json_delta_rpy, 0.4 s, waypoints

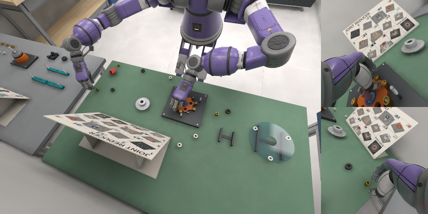R 553 -470 51, 0 0 -100, 87 50 0, 25, tips 15 27 124, 23 67 125, 6 66 125, -10 40 66. L 525 32 41, 28 -5 -96, -94 16 -29, 29, tips 14 -25 124, 23 -69 125, 6 -69 125, -10 -40 66. Base. Camera 876 135 696, -42 -24 -88, -36 93 -8

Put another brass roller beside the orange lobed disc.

{"right": {"position": {"x": -0.7, "y": 0.2, "z": 0.1}, "thumb": {"thumb_x": 0.1, "thumb_y": -0.1, "thumb_z": 0.0}, "index": {"index_x": 0.0, "index_y": -0.1, "index_z": 0.0}, "middle": {"middle_x": 0.0, "middle_y": 0.1, "middle_z": 0.0}, "ring": {"ring_x": 0.0, "ring_y": 0.0, "ring_z": 0.1}}, "left": {"position": {"x": -1.1, "y": -2.6, "z": 0.0}, "thumb": {"thumb_x": 1.0, "thumb_y": 1.0, "thumb_z": 1.0}, "index": {"index_x": 0.0, "index_y": -0.1, "index_z": 0.0}, "ring": {"ring_x": 0.0, "ring_y": 0.0, "ring_z": 0.1}}, "base": {"forward": 0.9, "left": -0.3, "turn_left": 0.0}}
